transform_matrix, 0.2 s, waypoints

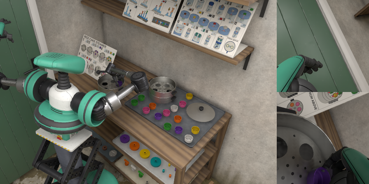R 551 -24 917, 8 -23 -97, 92 38 -1, 27, tips 16 18 124, 15 74 125, 6 45 63, -10 43 56, -22 42 50. L 149 471 1382, 72 30 -62, -44 -49 -75, 96, tips 15 12 123, 21 -106 124, 4 -106 125, -13 -107 122, -28 -104 102. Base. Camera -699 -896 2052, 68 38 -63, 49 -87 0
right matrix: -0.372 0.925 0.080 0.551 0.897 0.380 -0.227 -0.024 -0.240 -0.013 -0.971 0.917; gripper: 0.027; thumb: 0.016 0.018 0.124; index: 0.015 0.074 0.125; middle: 0.006 0.045 0.063; ring: -0.010 0.043 0.056; little: -0.022 0.042 0.050
left matrix: 0.531 -0.444 0.722 0.149 -0.820 -0.485 0.304 0.471 0.215 -0.753 -0.622 1.382; gripper: 0.096; thumb: 0.015 0.012 0.123; index: 0.021 -0.106 0.124; middle: 0.004 -0.106 0.125; ring: -0.013 -0.107 0.122; little: -0.028 -0.104 0.102
base: 0.000 0.000 0.000

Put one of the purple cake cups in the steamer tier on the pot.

right matrix: -0.370 0.926 0.080 0.551 0.898 0.378 -0.225 -0.024 -0.239 -0.011 -0.971 0.916; gripper: 0.012; thumb: 0.017 0.032 0.122; index: 0.017 0.060 0.122
left matrix: 0.532 -0.448 0.719 0.149 -0.820 -0.485 0.304 0.471 0.213 -0.751 -0.626 1.382
